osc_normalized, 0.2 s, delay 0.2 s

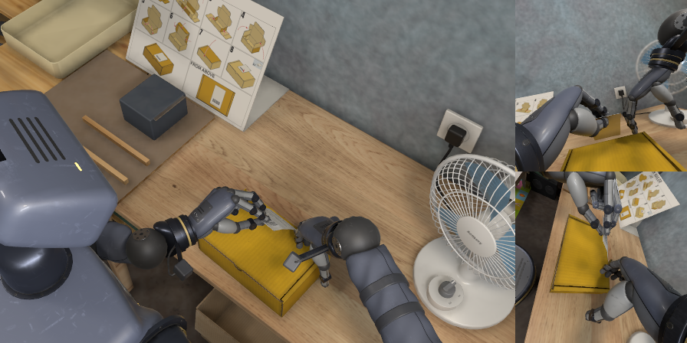R 450 -137 117, -5 -9 -99, 45 89 -10, 80, tips 15 -1 125, 21 95 125, 4 94 126, -12 95 122, -28 95 107. L 435 -18 170, 65 -51 -56, -69 -10 -72, 0, tips 15 -40 124, 24 -50 125, 6 -52 125, -10 -43 56, -22 -42 51. Base. Camera -30 -393 1116, 46 38 -80, 64 -77 1

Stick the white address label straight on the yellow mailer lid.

[0.000, 0.000, 0.000, 0.000, 0.000, 0.000, -0.66, 0.000, 0.000, 0.000, 0.000, 0.000, 0.000, 0.000, 0.000, 0.000, 0.000, 0.000, 0.000, 0.000, 0.000, 0.000, -0.024, 0.000, -0.058, -0.027, 0.009, 0.008, 1.00, 0.000, 0.000, 0.000, 0.000, 0.000, 0.000, 0.000, 0.000, 0.000, 0.000, 0.000, 0.000, 0.000, 0.000, 0.000, 0.000, 0.000, 0.000]
